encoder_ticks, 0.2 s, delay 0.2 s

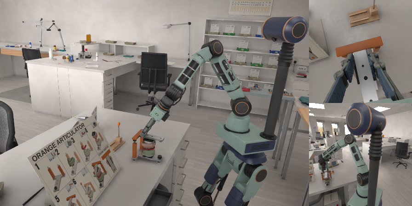R joints 29 30 47 109 113 -49 95, 590 -26 151, 40 -32 -86, -62 -78 1, 31. Torso joints 401. Base. Camera 925 1086 701, -31 -90 -32, -95 31 5
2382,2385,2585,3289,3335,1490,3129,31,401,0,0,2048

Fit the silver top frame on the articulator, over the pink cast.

2379,2390,2581,3292,3328,1494,3136,23,401,0,0,2048
